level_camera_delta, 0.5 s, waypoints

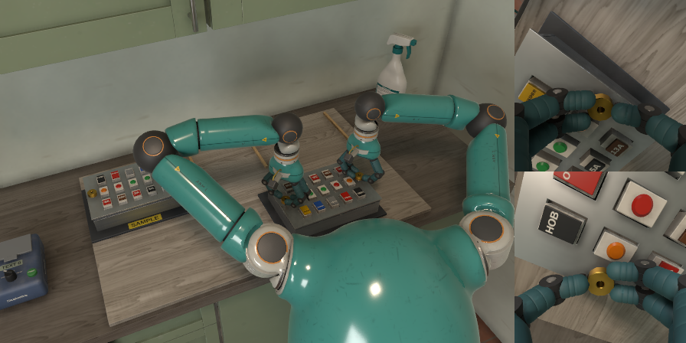R 251 891 972, 0 100 1, -78 -1 62, 16, tips 0 -18 130, 12 14 130, -12 16 131. L 46 884 885, -1 100 1, -85 -1 52, 15, tips 0 18 130, 12 -12 129, -12 -16 131. Base. Camera 1880, -2 66 75, 100 3 0

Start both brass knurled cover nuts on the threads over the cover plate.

R500500500500631500485t500508497i500494497m500492496 L500501499499633501485t500493497i500501500m500507497 B500500500
